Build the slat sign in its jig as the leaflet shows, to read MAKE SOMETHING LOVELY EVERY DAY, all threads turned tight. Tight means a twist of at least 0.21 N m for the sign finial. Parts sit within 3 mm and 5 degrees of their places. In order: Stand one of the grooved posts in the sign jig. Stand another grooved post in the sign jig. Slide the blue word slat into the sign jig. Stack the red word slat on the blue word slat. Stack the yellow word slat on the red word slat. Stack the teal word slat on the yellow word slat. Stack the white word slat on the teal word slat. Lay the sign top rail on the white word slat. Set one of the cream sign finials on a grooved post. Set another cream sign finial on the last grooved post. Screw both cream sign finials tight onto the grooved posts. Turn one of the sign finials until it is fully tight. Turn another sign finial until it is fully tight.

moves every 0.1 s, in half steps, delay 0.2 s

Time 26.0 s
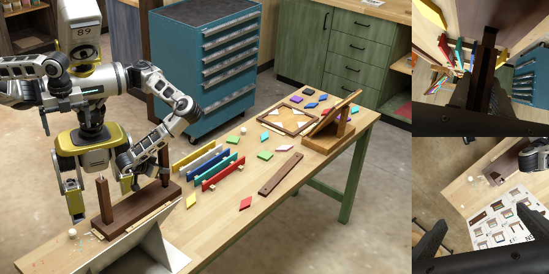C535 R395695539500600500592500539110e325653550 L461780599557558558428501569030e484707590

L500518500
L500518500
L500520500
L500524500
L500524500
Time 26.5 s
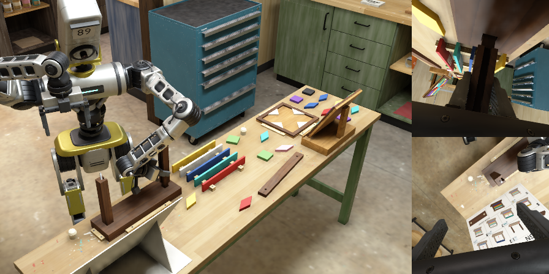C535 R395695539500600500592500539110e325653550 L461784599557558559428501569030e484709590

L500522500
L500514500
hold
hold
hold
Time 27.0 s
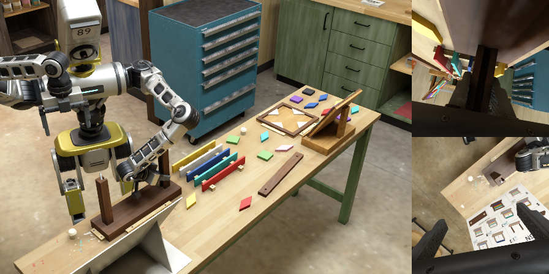C535 R395695539500600500592500539110e325653550 L461789599557558559428501569030e482713589

L500500500500500500500
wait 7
L500500500500500500518
hold
hold
hold
hold
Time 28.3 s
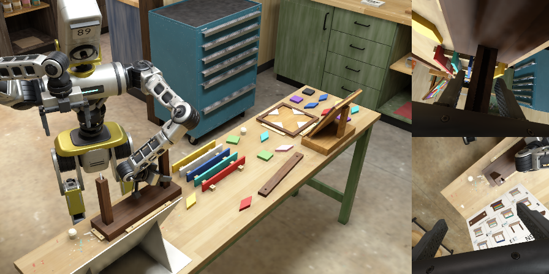C535 R395695539500600500592500539110e325653550 L461789599557558559428501569048e482713589

hold
hold
hold
hold
L500500498
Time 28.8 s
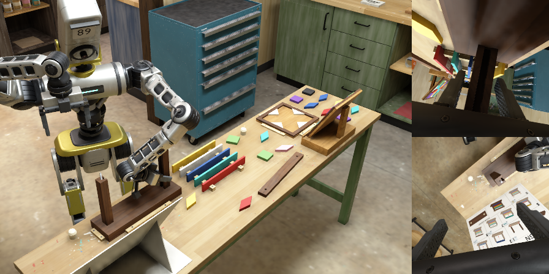C535 R395695539500600500592500539110e325653550 L461789599557558559428501569048e482713589

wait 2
L498498498
L485488486
L473474471
L462452459
L459434455e465456472
L468414466e474426477
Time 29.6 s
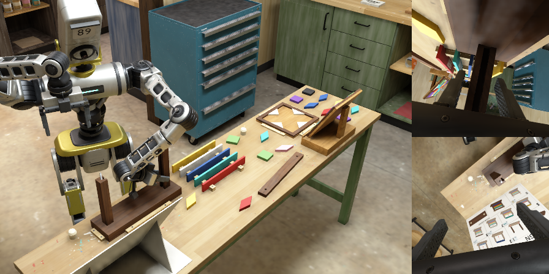C535 R395695539500600500592500539110e325653550 L458786595557558559428501569048e480712587

L482400482e485406490
L494384495e497400506
L500372500e500390518
L500376500e497392526
L500390500e501414530
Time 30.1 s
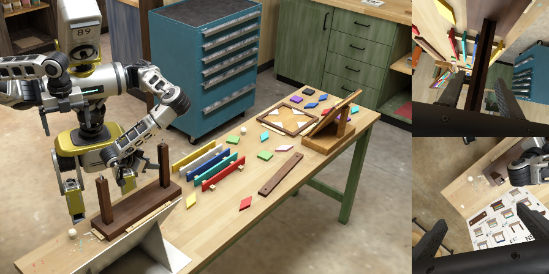C535 R395695538500600500592500539110e325653550 L451761588557558558428501569048e475692584

L500416502e503444527
L500442500e502462518
L500470500e497480508
hold
hold
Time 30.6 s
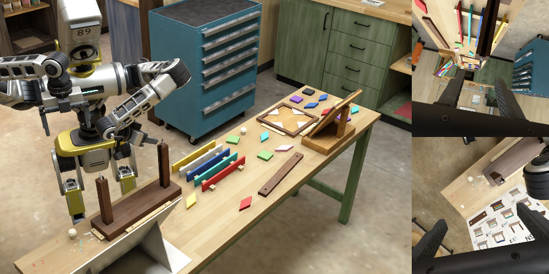C535 R395695539500600500592500539110e325653550 L451735589557558558428501569048e475672591

hold
B500500501
B497500510
B493500527
R502500502 L502500502 B488500545
B485499556
